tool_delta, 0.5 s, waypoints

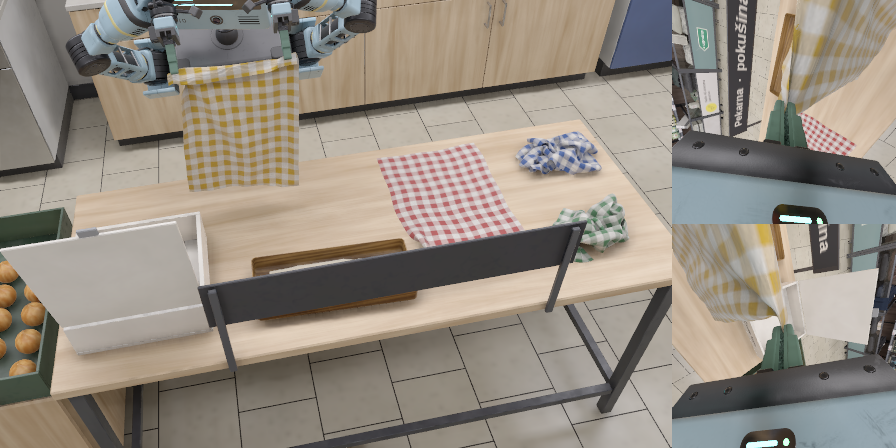R -447 874 1428, 14 74 -66, 14 -67 -73, 2. L -158 877 1487, 13 74 -66, -14 67 73, 2. Base. Camera 1386, -2 71 70, 100 3 0

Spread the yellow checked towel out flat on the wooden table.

R498499501500500500498 L500500501500500500498 B500500500
